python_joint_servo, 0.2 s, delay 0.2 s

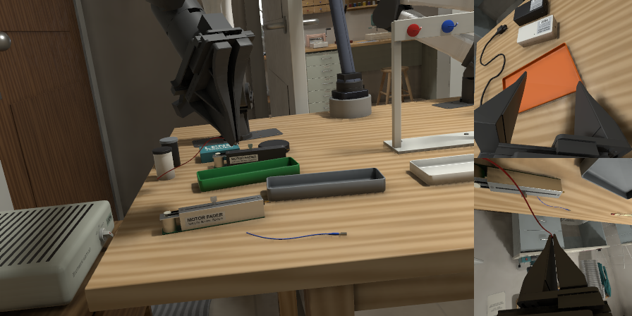R joints -18 11 103 32 61 -36, 481 -375 108, 62 31 -72, -45 89 -1, 3. L joints -34 -63 165 31 58 109, 288 303 107, 81 -9 -58, -48 -66 -57, 75. Camera 991 -452 231, -95 15 -28, 19 98 -11
right.servo_j([-0.320, 0.190, 1.792, 0.555, 1.060, -0.631])
right.gripper.move(0.003)
left.servo_j([-0.594, -1.103, 2.887, 0.538, 1.019, 1.905])
left.gripper.move(0.075)

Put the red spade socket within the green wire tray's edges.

right.servo_j([-0.262, 0.008, 1.938, 0.681, 1.022, -0.791])
right.gripper.move(0.000)
